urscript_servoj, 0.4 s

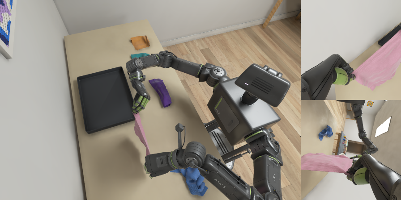R joints 87 48 -56 84 134 -66 -109, 545 -127 1077, 65 60 -46, -61 78 15, 0, tips 13 40 125, 22 48 125, 4 47 126, -13 47 122, -27 49 110. L joints 123 38 -92 91 88 -72 49, 554 121 1074, 12 -12 -99, -98 17 -14, 0, tips 15 -39 125, 20 -50 125, 3 -47 125, -13 -47 122, -28 -49 109. Torso joints 259. Base. Camera 618 275 1835, -18 -49 -85, -94 33 0
servoj([1.5142, 0.8348, -0.9699, 1.4601, 2.3412, -1.1520, -1.9024]) # right
rq_move(255) # right
set_thumb([0.013, 0.040, 0.125]) # right
set_index([0.022, 0.048, 0.125]) # right
set_middle([0.004, 0.047, 0.126]) # right
set_ring([-0.013, 0.047, 0.122]) # right
set_little([-0.027, 0.049, 0.110]) # right
servoj([2.1400, 0.6648, -1.6122, 1.5881, 1.5318, -1.2490, 0.8468]) # left
rq_move(255) # left
set_thumb([0.015, -0.039, 0.125]) # left
set_index([0.020, -0.050, 0.125]) # left
set_middle([0.003, -0.047, 0.125]) # left
set_ring([-0.013, -0.047, 0.122]) # left
set_little([-0.028, -0.049, 0.109]) # left
set_torso([0.259])
set_base([0.000, 0.000, 0.0000])

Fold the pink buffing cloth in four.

servoj([1.5126, 0.8266, -0.9733, 1.4435, 2.3290, -1.1562, -1.9047]) # right
set_thumb([0.017, 0.060, 0.117]) # right
set_index([0.020, 0.037, 0.121]) # right
set_middle([0.005, 0.041, 0.123]) # right
set_ring([-0.013, 0.048, 0.122]) # right
servoj([2.1575, 0.6502, -1.6215, 1.5793, 1.5044, -1.2720, 0.8708]) # left
set_thumb([0.017, -0.059, 0.117]) # left
set_index([0.019, -0.039, 0.122]) # left
set_middle([0.004, -0.042, 0.123]) # left
set_base([0.000, 0.000, -0.0002])
